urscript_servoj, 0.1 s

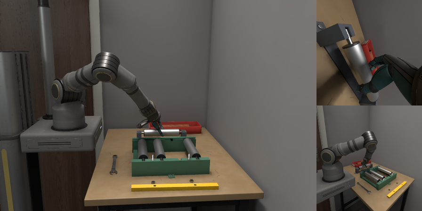R joints 48 62 57 119 59 6 -174, 476 161 61, 47 15 -87, 0 98 17, 53, tips 13 6 105, 20 72 105, 5 72 105. Torso joints 580. Base. Camera 342 -1092 465, 9 97 -21, 100 -9 1
servoj([0.8391, 1.0870, 0.9943, 2.0729, 1.0295, 0.0978, -3.0298])
rq_move(88)
set_thumb([0.013, 0.006, 0.105])
set_index([0.020, 0.072, 0.105])
set_middle([0.005, 0.072, 0.105])
set_torso([0.580])
set_base([0.000, 0.000, 0.0000])

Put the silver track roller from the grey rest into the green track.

servoj([0.8400, 1.1154, 0.9928, 2.0642, 1.0089, 0.0849, -3.0308])
rq_move(86)
set_base([0.000, 0.000, -0.0001])
